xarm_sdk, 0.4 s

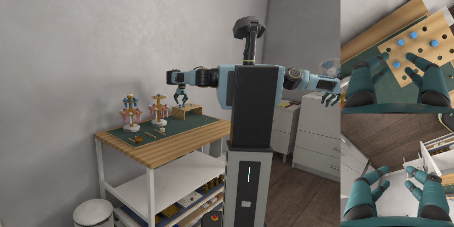R 401 -626 215, 37 18 -91, -45 90 0, 34, tips 18 -25 131, 19 25 131, -19 25 131, -19 -25 131. L 654 392 151, 37 10 -92, 27 -96 0, 33, tips 19 25 131, 19 -24 131, -19 -25 131, -19 25 131. Base. Camera -1276 296 606, 96 9 -28, 9 -100 0
right.set_servo_cartesian([400.7, -626.0, 215.3, -179.8, 24.4, -153.4])
right.set_gripper_position(257)
right.move_thumb(18.5, -24.9, 130.7)
right.move_index(18.6, 25.1, 131.4)
right.move_middle(-18.6, 24.8, 131.0)
right.move_ring(-18.6, -24.6, 130.8)
left.set_servo_cartesian([654.3, 391.7, 151.5, 179.7, -22.4, 15.9])
left.set_gripper_position(251)
left.move_thumb(18.5, 24.9, 131.2)
left.move_index(18.6, -24.4, 131.1)
left.move_middle(-18.6, -24.6, 130.6)
left.move_ring(-18.6, 25.1, 131.1)
base.move(0.0, 0.0, 0.0)

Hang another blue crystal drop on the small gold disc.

right.set_servo_cartesian([400.6, -626.2, 215.3, -179.7, 24.4, -153.4])
right.set_gripper_position(254)
right.move_thumb(18.5, -25.0, 130.7)
right.move_index(18.6, 24.7, 131.2)
right.move_middle(-18.6, 25.0, 130.8)
right.move_ring(-18.6, -24.9, 130.6)
left.set_servo_cartesian([658.2, 394.5, 130.8, 179.9, -21.9, 15.8])
left.move_index(18.6, -24.3, 131.1)
left.move_middle(-18.6, -24.9, 130.7)
left.move_ring(-18.6, 25.2, 130.7)
